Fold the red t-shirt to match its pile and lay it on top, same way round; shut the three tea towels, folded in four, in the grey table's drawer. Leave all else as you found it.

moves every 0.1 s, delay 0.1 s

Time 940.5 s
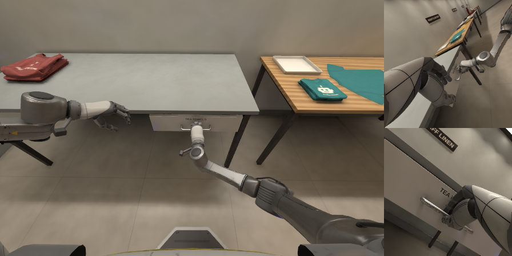C549 R500665395501569572500428569006t517540634i523562635m507563635r488563631e566630287 L424606351524596517420530447037t514476635i525423636m507423635r488423631e346528267 E500549

R498500504t503527488
R498500504t503527488
R498500503t503527488
R498500503t503527488
R498500504t503527488
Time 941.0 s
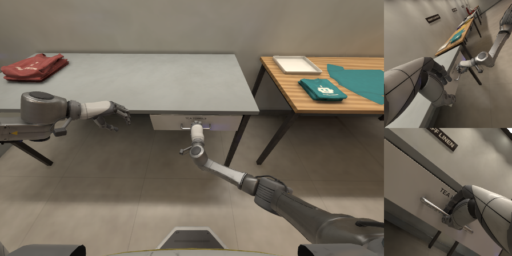C549 R500665396501569572500428569006t517540634i523562635m507563635r488563631e566629288 L424606351524596517420530447037t514476635i525423636m507423635r488423631e346528267 E500549

R498500504t503526488
R498500504t503526488
R498500504t503526488
R498500504t503526489
R498499504t503527489i499486495
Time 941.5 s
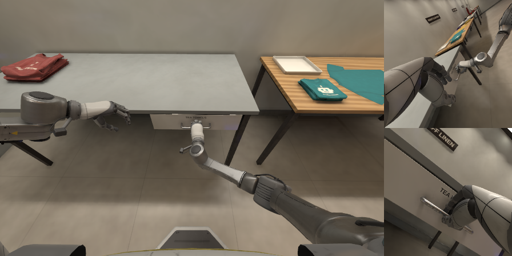C549 R500665398501569572500428569006t517540634i523562634m507563634r488563631e565629290 L424606351524596517420530447037t514476635i525423636m507423635r488423631e346528267 E500549

R498500505t503527488
R499500506t503528488 L500500500
R499500507t503528488i499488495m500496498
R499498506t503528488i499490496
R499495505t503526489m500499500r500499500
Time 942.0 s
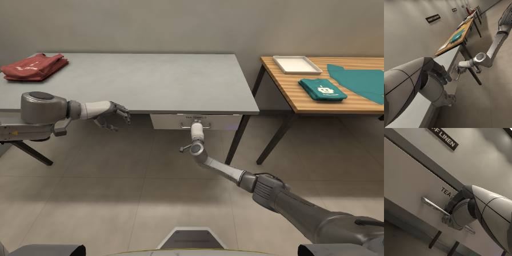C549 R500666400501570572500428570000t517542633i524556633m506558633r488561630e564628290 L423606351524596516420529447037t514476635i525423636m507423635r488423631e346528267 E500549

Rt503526489m500499500r500499500
Rt503526488i499495498
R501499499500500500500t503526488r500499500
Rt503526488
Rt502524489i499493497m500498499r500499500
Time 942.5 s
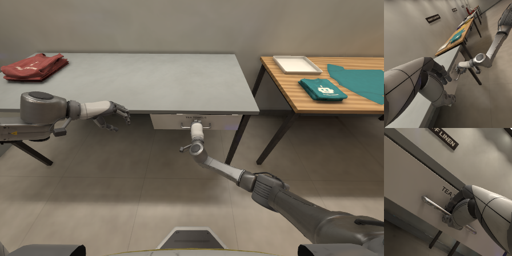C549 R500667400501570572500428570000t518545632i524557633m507558633r488560630e564628290 L424606351524596517420530447037t514476635i525423636m507423635r488423631e346528267 E500549

Rt502521491i499491497r500497499
Rt501521491
Rt501522491
R501499499t502522490i498491496
Rt502523490i498490496
Rt501522490m499497499
Rt501521491
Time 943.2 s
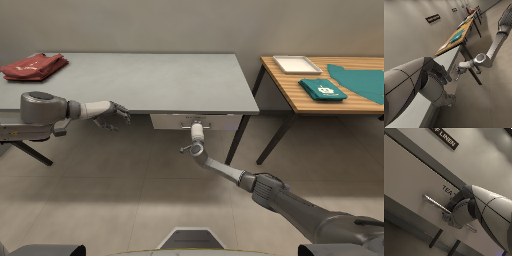C549 R500667400500570572500428570000t518547632i525558634m506557633r489560630e564628290 L424606351524596517420530447037t514476635i525423636m507423635r488423631e346528267 E500549

R501499499t501521491i498489495r501497499
Rt501521491
Rt501521491i497488495
Rt501520491r500496499
Rt501520491m500497499
Rt502509496i500494498m500498500r500498499
Rt500499500i501501500m500501500r500501500
Rt500498500i501502500
Rr500501500
Rt500499500i500501500m500502500r500502500
Ri500501500
Rt499495500i500505500m500505500r500505500
Rt498489501i500509501m500510502r500509500
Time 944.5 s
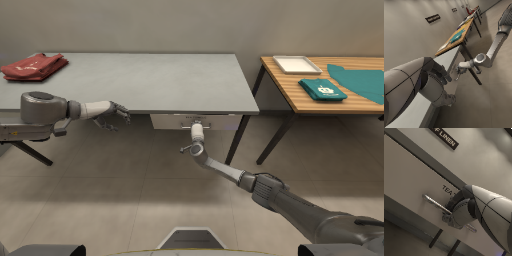C549 R500667400501570572500428570000t518544633i525560634m506559633r489562631e564628290 L424606351524596517420530447037t514476635i525423636m507423635r488423631e346528267 E500549

Rt498486501i500512501m500514502r500511500
Rt498488501i500510501r500509500
Rm501506501
Rt499496500i500502500
hold
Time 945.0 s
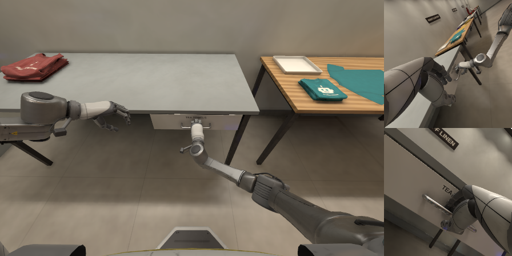C549 R500667400501570572500428570030t515528634i525575635m506574635r489575631e564628290 L424606351524596517420530447037t514476635i525423636m507423635r488423631e346528267 E500549

hold
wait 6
R500496498
R500490496
R500486491
R500484486
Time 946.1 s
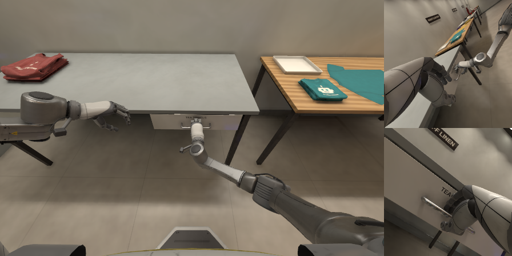C549 R500664398501570571500429570032t515527634i525575635m507574635r489575631e566629289 L424606351524596517420530447037t514476635i525423636m507423635r488423631e346528267 E500549

R500483484
R501483483
R502484483
R503484483500499500500
R503484483
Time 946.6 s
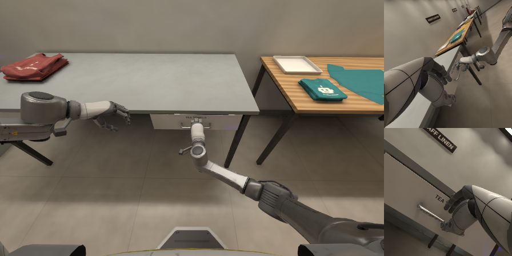C549 R500656389500570571500429570032t515527634i525575635m507574635r489575631e571632283 L424606351525596517420530447037t514476635i525423636m507423635r488423631e346528267 E500549

R503484483e510502493
R504485483500499500500
R504485482
R505486484
R505489487499500500500
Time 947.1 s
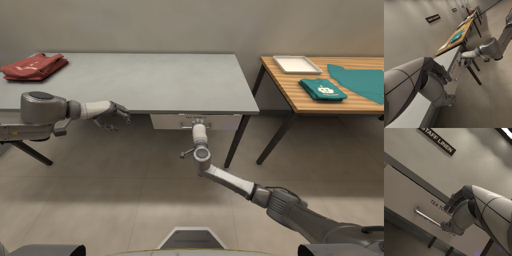C549 R502648380499570571499429570032t515527634i525575635m507574635r489575631e576633278 L424606351524596517420530447037t514476635i525423636m507423635r488423631e346528267 E500549

R503493492
hold
hold
hold
hold
R502495495t499496500i500504500m500504500r500504501 Lt500501500i500498500m500498500r500498500
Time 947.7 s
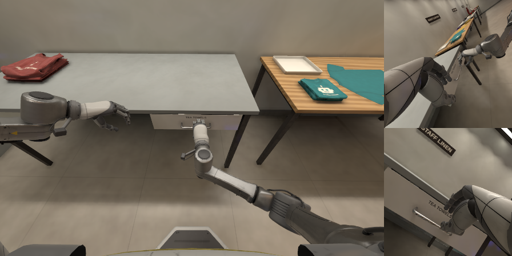C549 R503646378499571570499430571032t515527634i525575635m507574635r489575631e577633277 L424606351524596517420530447037t514476635i525423636m507423635r488423631e346528267 E500549

R503491490t499493500i500507500m500508500r500508501 Lt499505500i500494500m500495500r500494500
R505486484498500500500t498490500i500510500m500510500r500510500 Lt499508500i500491500m500492500r500491500
R506483480t498489500i500510500m500510500r500510500e509500494 Lt498510499i500490500m500490500r500490500
R507482479498500500500t498489500i500510500m500510500r500510500 Lt498511499i500490500m500489500r500490500
R508484478497500500500t498489500i500511500m500511500r500511500 Lt498511500i500490500m500489500r500490500
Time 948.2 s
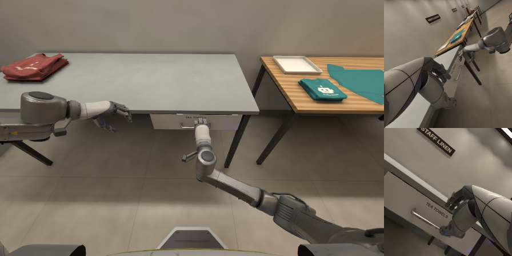C549 R505640370499573568498432573060t512513634i525589635m507589635r489589632e581634273 L423606351524596517420530447061t512487634i525410636m507411635r488410631e346528267 E500549

R509485478497500500500t498490500i500511500m500511500r500511500 Lt498511500i500490500m500489500r500490500
R509485478498500500500t498490500i500511500m500511500r500511500 Lt498510500i500490500m500490500r500489500
R510486477498500500500t498490500i500510500m500510500r500510500 Lt498510500i500489500m500490500r500489500
R510487477t498489500i500508501m500510500r500510500e509500490 Lt498510499i500492500m500490500r500489500
R511489477498500500500t499491499i500505500m500510500r500509500e510499490 Lt499509499i500491499m500491500r500491500
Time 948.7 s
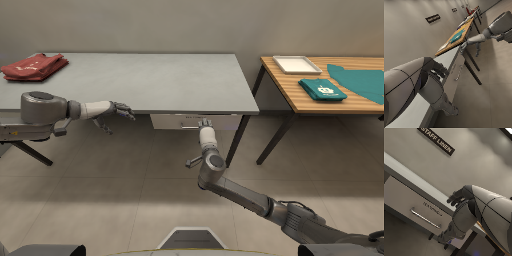C549 R509632358498576565498435576095t510495634i525607636m507606636r489607632e586635266 L423606351525596517420530447096t509505634i525393636m507393636r488392632e346528267 E500549

R512490478i500505499e510500490
R511492481498501500500e508500491
R508494486t500499500e505500493
R504496493e502500497
Re500501499
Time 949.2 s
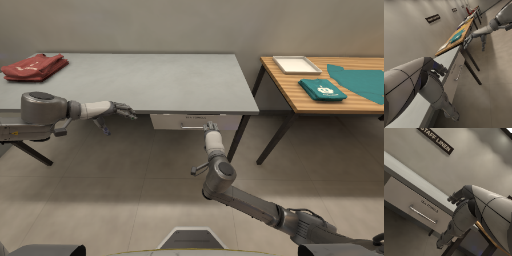C549 R514629350499577563499437577104t509490633i525612635m507613636r489613632e589635262 L423606351524596517420530447104t509510633i525387635m507388636r488387632e346528267 E500549

R501500499
hold
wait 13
E509497
E532488
E565474
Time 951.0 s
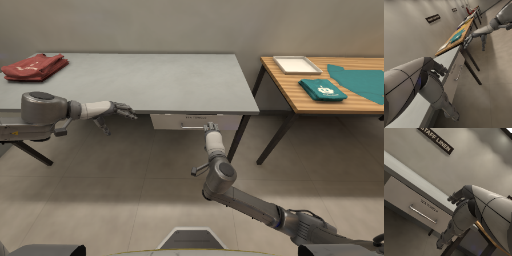C548 R516629350500578563500437578104t509490633i525612635m507613636r489613632e590635260 L426606352525596516419530449104t509510633i525387635m507388636r488387632e347528270 E501548

E597461
E618453
E622451
E608457
E577469
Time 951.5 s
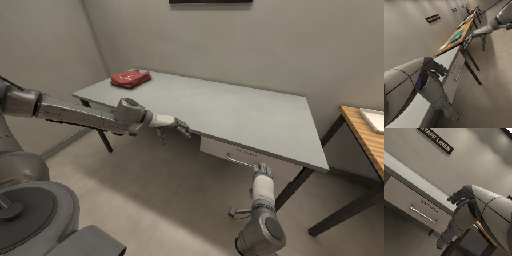C538 R567633325528578556535437569104t509490633i525612635m507613636r489613632e592639212 L487610368529596503405530490104t509510633i525387635m507388636r488387632e380532330 E528538

hold
hold
hold
hold
hold
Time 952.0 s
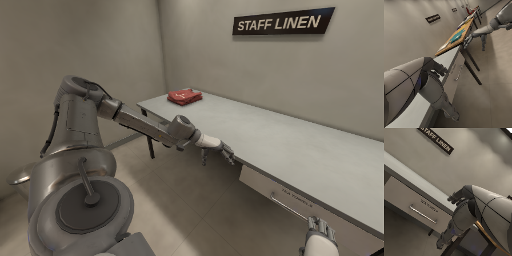C531 R590635301542578547552437557104t509490633i525612635m507613636r489613632e584641185 L524612364529596495406530516104t509510633i525387635m507388636r488387632e411534356 E543531

hold
hold
hold
hold
hold
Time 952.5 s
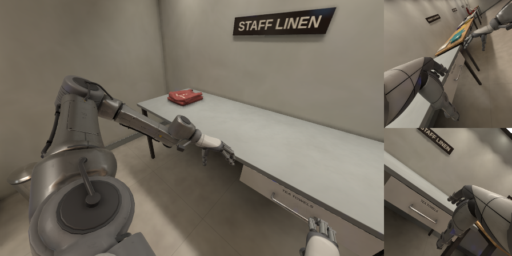C531 R590635301542578547552437557104t509490633i525612635m507613636r489613632e584641185 L525612364529596495406530516104t509510633i525387635m507388636r488387632e411534356 E543531

hold
hold
hold
hold
hold
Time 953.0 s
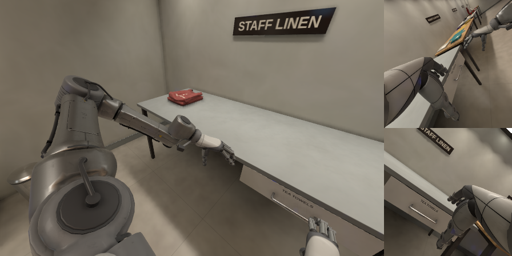C531 R590635301542578547552437557104t509490633i525612635m507613636r489613632e584641185 L525612364529596495406530516104t509510633i525387635m507388636r488387632e411534356 E543531

done
